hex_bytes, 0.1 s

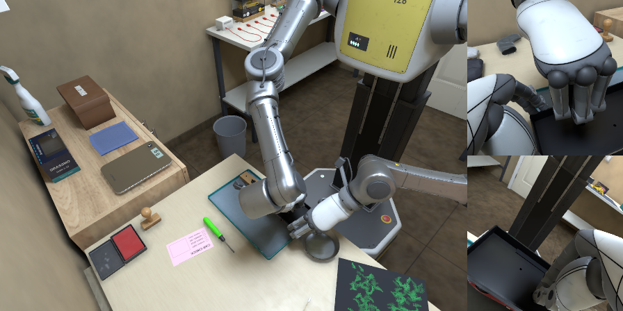R 97 706 486, 5 99 11, 78 -10 62, 0, tips 18 48 134, 18 58 135, 7 47 74, -11 45 65. L 145 718 454, -27 89 38, 77 -4 64, 82, tips 11 -2 134, 26 -101 135, 7 -101 135, -11 -47 60. Base. Camera 777, -6 70 71, 100 8 0

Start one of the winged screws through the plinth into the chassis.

8077F7800800800800FFF8008008008008008008008008008008008008027FC8048008008005A2800800800800800800800800800800800800800800800
